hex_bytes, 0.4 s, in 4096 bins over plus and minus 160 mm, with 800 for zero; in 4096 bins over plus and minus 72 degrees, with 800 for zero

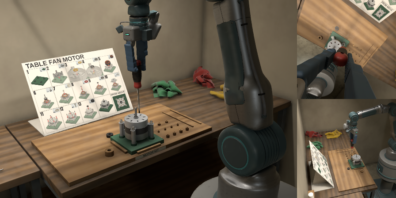R -35 303 1139, 0 100 2, 62 -2 79, 31. Base. Camera 579, -1 35 94, 100 2 0

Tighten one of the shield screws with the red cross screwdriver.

81C7F979F7FF801732C06800800800
